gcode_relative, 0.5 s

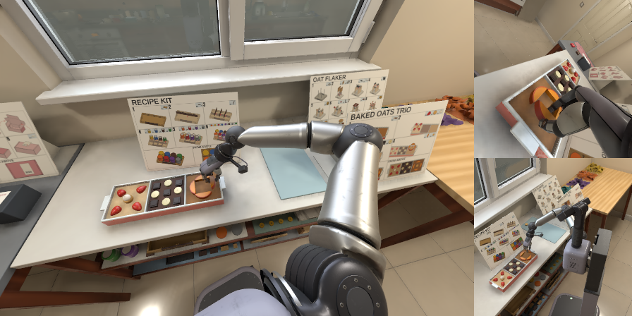R 450 -90 74, 0 0 -100, 18 98 0, 8, tips 13 24 105, 13 51 106, 5 38 55, -9 35 49. Base. Head -26 49. Camera 121 -35 569, 59 -28 -76, -43 -90 0

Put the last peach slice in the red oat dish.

G91 G1 X1.8 Y-0.2 Z-13.7 A-0.2 B0.1 C0.0 S0.0
